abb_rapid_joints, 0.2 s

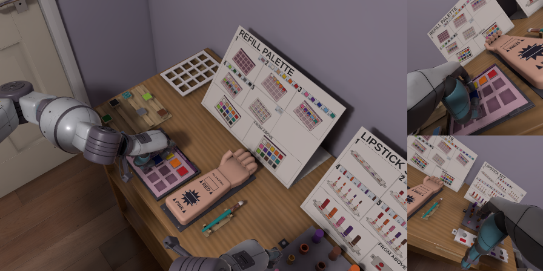R joints 90 63 -27 132 -115 101 -130, 626 -298 181, 0 0 -100, 100 0 0, 119, tips 21 -14 152, 30 130 154, 6 130 155. L joints 90 48 -57 134 30 -101 67, 666 158 19, 13 9 -99, -99 -8 -14, 11, tips 24 -35 133, 26 -78 136, 9 -55 81. Torso joints 268. Camera 402 -493 1083, 33 49 -81, 83 -55 0
T_ROB_R: MoveAbsJ [90.1,63.1,-26.9,131.9,-114.9,100.9,-130.4], vmax, fine, tool0;
T_ROB_R: g_MoveTo 119.0;
T_ROB_R: Set_thumb [21.3,-13.5,151.9];
T_ROB_R: Set_index [30.0,129.5,153.6];
T_ROB_R: Set_middle [5.7,130.2,154.5];
T_ROB_L: MoveAbsJ [90.2,48.3,-56.5,133.9,29.6,-100.7,67.1], vmax, fine, tool0;
T_ROB_L: g_MoveTo 10.7;
T_ROB_L: Set_thumb [24.4,-35.3,133.3];
T_ROB_L: Set_index [26.1,-77.8,135.6];
T_ROB_L: Set_middle [8.6,-54.9,80.9];
Set_torso [268.4];

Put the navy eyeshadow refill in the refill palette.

T_ROB_L: MoveAbsJ [89.9,48.2,-56.7,133.9,29.1,-100.5,67.2], vmax, fine, tool0;
T_ROB_L: g_MoveTo 0.0;
T_ROB_L: Set_thumb [24.9,-38.7,131.5];
T_ROB_L: Set_index [27.3,-74.0,133.6];
T_ROB_L: Set_middle [8.6,-54.9,80.8];
